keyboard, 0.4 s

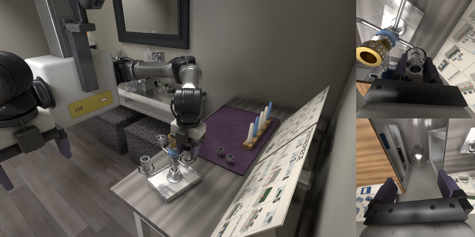R -282 261 297, 0 100 0, 62 0 79, 94. L 23 396 504, 0 100 0, 85 0 -53, 37. Base. Camera 593, -1 48 88, 100 2 0

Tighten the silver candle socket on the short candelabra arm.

L> q2 x37
